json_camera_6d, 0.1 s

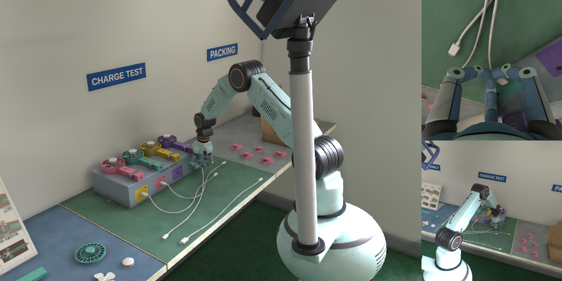R -48 121 1684, -10 84 54, -95 -24 20, 0, tips 0 -6 133, 7 4 133, -5 2 133. Base. Camera 796, -1 -92 -38
{"arm": {"position": [-0.048, 0.121, 1.684], "rotation": [-0.302, 0.489, -0.818, -0.948, -0.242, 0.205], "gripper": 0.000, "thumb": [0.000, -0.006, 0.133], "index": [0.007, 0.004, 0.133], "middle": [-0.005, 0.002, 0.133]}, "base": [0.000, 0.000, 0.000]}

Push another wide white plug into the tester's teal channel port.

{"arm": {"position": [-0.054, 0.119, 1.688], "rotation": [-0.302, 0.491, -0.817, -0.948, -0.243, 0.204], "gripper": 0.024, "thumb": [0.000, 0.015, 0.114], "index": [-0.020, -0.011, 0.103], "middle": [0.021, -0.011, 0.103]}, "base": [0.000, 0.000, 0.000]}
